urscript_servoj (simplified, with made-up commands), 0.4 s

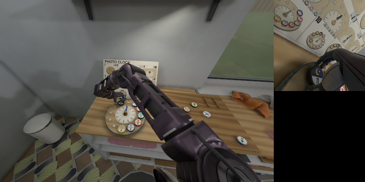R joints 99 4 -146 63 98 -78 115, 567 -161 39, -25 -14 -96, 40 -91 3, 52, tips 13 8 105, 20 74 105, 5 71 106, -8 34 53, -18 33 49. Torso joints 608. Base. Camera 124 -43 555, 64 -37 -67, -50 -87 0
servoj([1.7346, 0.0649, -2.5461, 1.0950, 1.7161, -1.3658, 2.0007])
rq_move(90)
set_thumb([0.013, 0.008, 0.105])
set_index([0.020, 0.074, 0.105])
set_middle([0.005, 0.071, 0.106])
set_ring([-0.008, 0.034, 0.053])
set_little([-0.018, 0.033, 0.049])
set_torso([0.608])
set_base([0.000, 0.000, 0.0000])

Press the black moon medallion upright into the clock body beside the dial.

servoj([1.8042, 0.1416, -2.5035, 1.2596, 1.6296, -1.3141, 2.1421])
rq_move(94)
set_thumb([0.012, 0.007, 0.105])
set_index([0.020, 0.071, 0.105])
set_ring([-0.008, 0.034, 0.056])
set_little([-0.018, 0.033, 0.050])
set_base([0.000, 0.000, -0.0002])
